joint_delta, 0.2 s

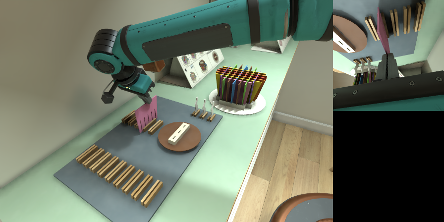R joints -2 14 90 -29 86 111, 772 -82 117, -12 -49 -86, 97 -24 0, 2. Camera 502 420 462, 31 -76 -57, -94 -34 -5

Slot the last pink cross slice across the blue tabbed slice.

R500493452501547473499
